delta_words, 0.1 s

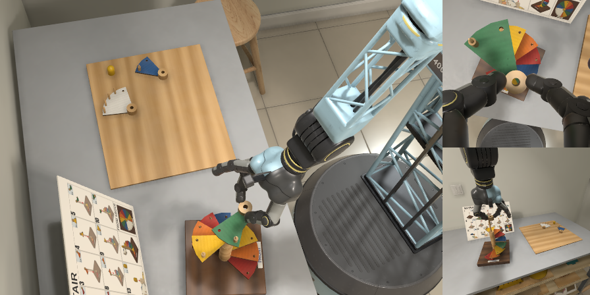R 124 1121 463, -41 90 -14, -40 -4 92, 22, tips 0 -24 175, 30 95 176, 0 21 178, -30 95 176. Camera 1433, 5 88 47, 100 -6 0

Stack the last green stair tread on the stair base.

R down 2 near 15 ccw 1 close 14t500513496i500500500m500480492r500501500
